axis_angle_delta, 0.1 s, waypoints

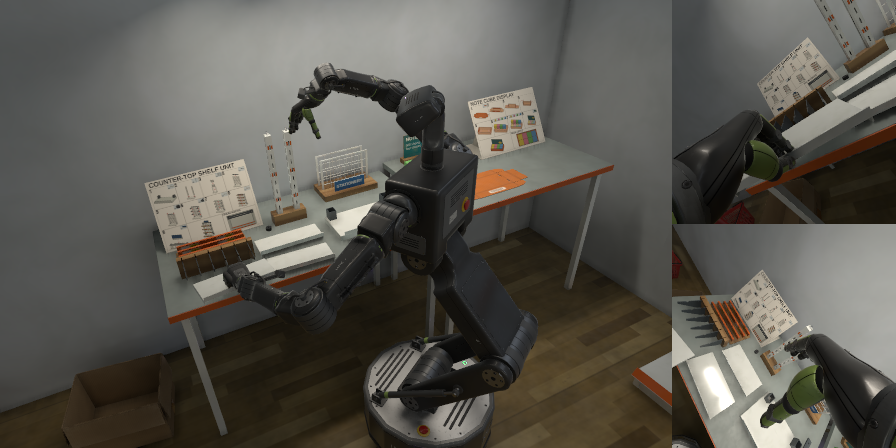R 492 15 1242, 0 0 -100, 100 0 0, 96, tips 15 -12 123, 21 106 124, 4 106 125, -13 107 122, -28 104 102. L 516 392 839, 48 -19 -86, -79 32 -52, 0, tips 15 -34 124, 22 -49 125, 4 -48 125, -13 -48 122, -27 -48 109. Base. Camera -504 1114 1798, 53 -66 -53, -80 -59 -7

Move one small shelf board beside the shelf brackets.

right position: 0.0 0.0 0.0; rotation: 0.63 -0.77 0.04 0.1
left position: 3.2 2.3 -1.4; rotation: -0.04 -0.23 -0.97 6.5; thumb: 0.2 -2.4 -0.9; index: -0.3 1.4 -0.6; middle: 0.1 0.4 -0.2; ring: 0.1 0.3 -0.1
base: 0.0 0.0 0.1
